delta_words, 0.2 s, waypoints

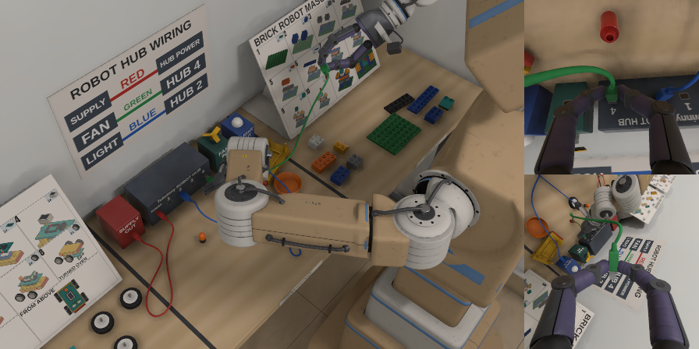R 130 766 898, -78 55 -28, -53 -83 -17, 5, tips 0 -9 145, 0 13 146. L -126 1108 849, -44 80 40, -69 -2 -72, 8, tips 0 13 145, 0 -12 146. Base. Camera 1152, 0 78 62, 100 1 0

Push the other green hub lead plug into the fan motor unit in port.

R right 0 close 5t500521488i500465478 L left 6 away 6 tipaway 0 close 8t500477488i500535478 B500500500
